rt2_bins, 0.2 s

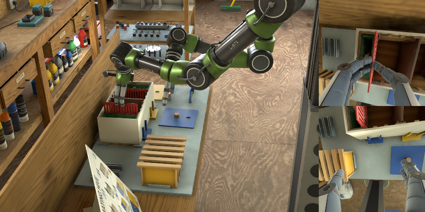R 468 -90 209, 14 15 -98, 2 -99 -15, 126, tips 0 -75 146, 12 74 147, -12 74 147. L 658 -60 186, 16 14 -98, 1 -99 -14, 0, tips 0 8 144, 12 -7 146, -12 -8 146. Base. Camera 196 1521 1089, 16 -85 -49, -99 -16 -4

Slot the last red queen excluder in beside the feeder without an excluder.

0 128 128 128 128 128 128 0 128 128 128 128 128 128 128 128 128 128 128 116 128 128 128 255 128 128 128 128 128 128 128 128 128 128 128 128
